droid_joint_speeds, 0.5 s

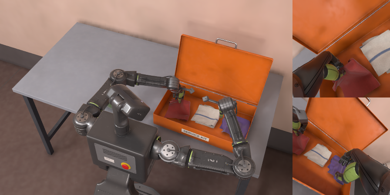R joints 115 87 -94 121 80 -74 37, 426 -375 204, 4 2 -100, 100 -2 4, 30, tips 15 24 124, 21 69 125, 4 69 125, -13 70 121, -28 72 109. L joints 94 -2 -98 72 66 -73 78, 540 -113 74, -11 -3 -99, -99 4 11, 0, tips 15 -40 125, 20 -54 127, 4 -52 126, -13 -47 121, -28 -49 110. Torso joints 335. Base. Camera -748 -467 1562, 61 27 -74, 39 -92 -2

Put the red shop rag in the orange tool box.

[-0.06, 0.00, 0.07, 0.00, 0.00, -0.01, 0.00, 0.69, 0.000, 0.000, 0.000, 0.000, 0.000, 0.000, 0.000, 0.000, 0.000, 0.000, 0.000, 0.000, 0.000, 0.000, 0.000, -0.27, -0.01, 0.11, -0.09, -0.55, 0.06, 0.01, 1.00, 0.000, 0.000, 0.000, 0.000, 0.000, 0.000, 0.000, 0.000, 0.000, 0.000, 0.000, 0.000, 0.000, 0.000, 0.000, -0.002, 0.000, 0.000, 0.000]
